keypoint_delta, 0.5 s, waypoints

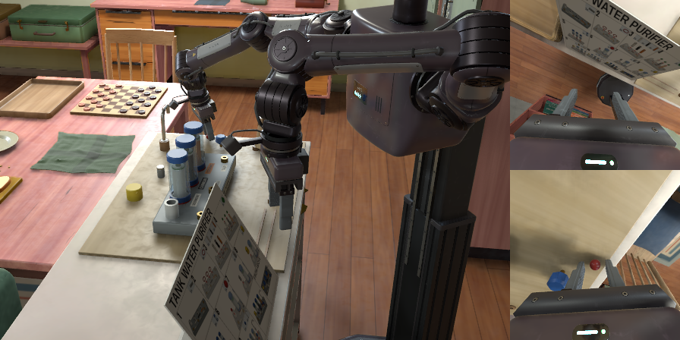R -161 893 1862, 19 98 7, -37 1 93, 38. L 41 583 901, 0 100 0, -21 0 98, 66. Base. Camera 922, 0 49 87, 100 0 0

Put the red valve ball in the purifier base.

R501500499496500509502499493 L500500500500500500500500500 B500500500
